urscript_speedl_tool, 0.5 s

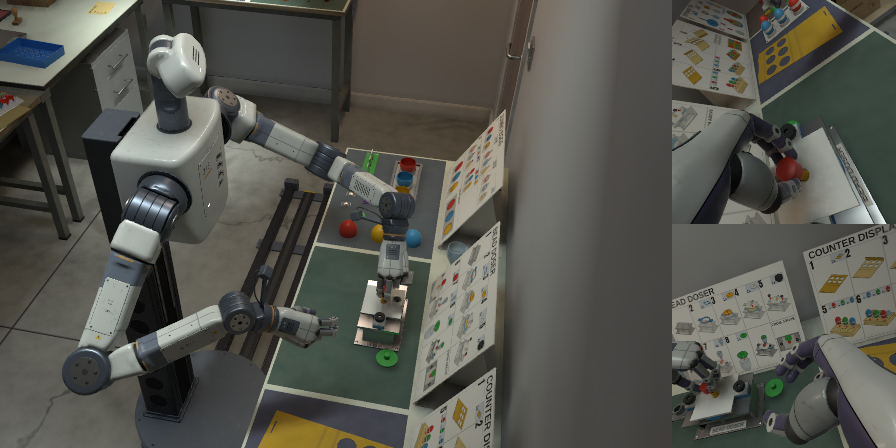R -15 1193 1081, 45 59 67, 83 0 -56, 41, tips 15 19 124, 24 75 126, 6 75 125, -10 41 65, -21 39 60. L 145 1278 1259, 0 100 0, 10 0 99, 19, tips 15 -29 124, 25 -62 126, 6 -64 125, -10 -43 56, -22 -42 51. Base. Camera 1405, 1 64 77, 100 -2 0

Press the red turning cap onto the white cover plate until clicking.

speedl(in_tool([0.000, 0.000, 0.000, 0.00, 0.00, 0.00]), a=5) # right
rq_move(147) # right
set_thumb([0.000, 0.000, 0.000]) # right
set_index([0.000, 0.000, 0.000]) # right
set_middle([0.000, 0.000, 0.000]) # right
set_ring([0.000, 0.000, 0.000]) # right
set_little([0.000, 0.000, 0.000]) # right
speedl(in_tool([0.000, -0.002, 0.008, 0.00, 0.00, 0.00]), a=5) # left
rq_move(244) # left
set_thumb([0.000, 0.000, 0.000]) # left
set_index([0.000, 0.000, 0.000]) # left
set_middle([0.000, 0.000, 0.000]) # left
set_ring([0.000, 0.000, 0.000]) # left
set_little([0.000, 0.000, 0.000]) # left
set_base([0.000, 0.000, 0.000])
